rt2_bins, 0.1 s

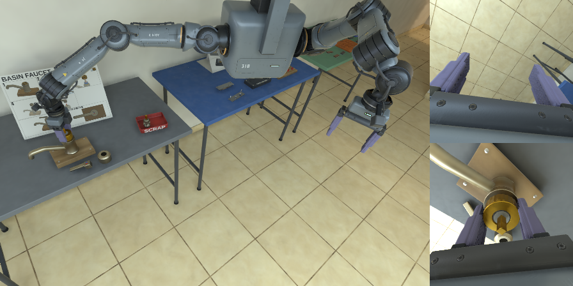R 114 -855 125, 0 0 -100, -98 20 0, 50. L 602 81 494, 0 -9 -100, -68 -73 6, 94. Base. Camera 1046 -469 993, -67 22 -71, 20 97 11

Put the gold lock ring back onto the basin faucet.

0 128 128 128 128 128 87 147 128 128 128 128 128 128 0 128 128 128
